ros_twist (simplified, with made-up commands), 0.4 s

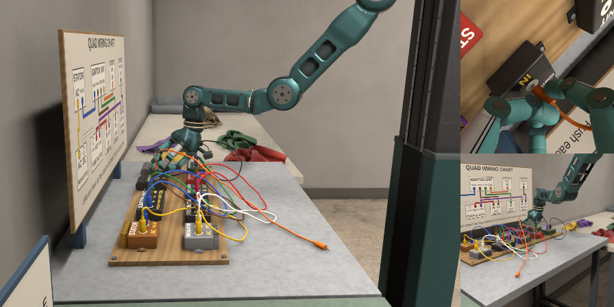R 629 -124 943, 65 32 -69, 64 27 72, 17, tips 0 15 131, 16 9 152, -16 9 152. Base. Camera 551 1150 1310, -10 -97 -24, -100 9 3

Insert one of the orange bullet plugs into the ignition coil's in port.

twist: {linear: {x: 0.005, y: 0.003, z: 0.031}, angular: {x: -0.02, y: -0.02, z: 0.00}}
gripper: {position: 0.017}
thumb: {thumb_x: 0.000, thumb_y: 0.000, thumb_z: 0.000}
index: {index_x: 0.000, index_y: 0.000, index_z: 0.000}
middle: {middle_x: 0.000, middle_y: 0.000, middle_z: 0.000}
cmd_vel: {linear: {x: 0.000, y: 0.000}, angular: {z: 0.000}}
